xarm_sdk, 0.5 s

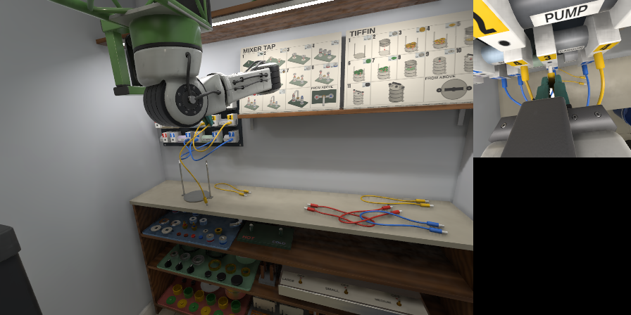R 873 203 378, 59 -1 -80, -1 -100 0, 14. Base. Camera -94 -295 476, 90 34 -26, 33 -94 -7
arm.set_servo_cartesian([873.5, 203.4, 378.1, 179.7, -36.5, -0.6])
arm.set_gripper_position(122)
base.move(0.0, 0.0, 0.0)

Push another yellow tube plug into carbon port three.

arm.set_servo_cartesian([873.7, 202.6, 378.0, 179.7, -36.4, -0.5])
arm.set_gripper_position(0)
base.move(0.1, 0.0, 0.0)
